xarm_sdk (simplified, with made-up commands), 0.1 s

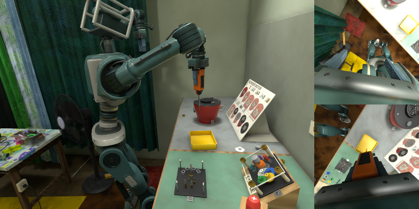R 454 -134 345, 0 0 -100, 90 43 0, 42. L 246 250 523, 0 0 -100, 0 -100 0, 110. Base. Camera 14 -998 541, 22 93 -30, 96 -26 -8
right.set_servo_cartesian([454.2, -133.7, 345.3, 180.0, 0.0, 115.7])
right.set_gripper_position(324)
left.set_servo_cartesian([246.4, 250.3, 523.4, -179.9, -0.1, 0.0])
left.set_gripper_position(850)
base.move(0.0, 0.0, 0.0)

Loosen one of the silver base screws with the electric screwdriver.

right.set_servo_cartesian([454.5, -132.6, 346.2, 180.0, 0.1, 115.7])
right.set_gripper_position(246)
left.set_servo_cartesian([246.8, 251.7, 523.0, -180.0, 0.0, 0.0])
base.move(38.7, 31.1, 4.7)
